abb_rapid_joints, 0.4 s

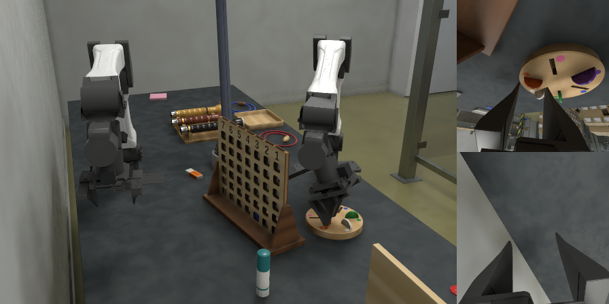R joints 1 24 75 80 91 -1, 398 -295 118, 1 -1 -100, -4 100 -1, 75. L joints 24 19 100 53 117 74, 412 185 43, 29 36 -89, -78 62 0, 43. Camera 1309 -155 610, -91 11 -39, 12 99 -1
T_ROB_R: MoveAbsJ [1.2,24.5,75.4,79.8,90.6,-0.8], vmax, fine, tool0;
T_ROB_R: g_MoveTo 75.0;
T_ROB_L: MoveAbsJ [24.1,18.9,100.2,53.4,116.7,74.0], vmax, fine, tool0;
T_ROB_L: g_MoveTo 43.2;

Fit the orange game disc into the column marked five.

T_ROB_L: MoveAbsJ [24.1,19.5,101.8,51.1,116.9,75.1], vmax, fine, tool0;
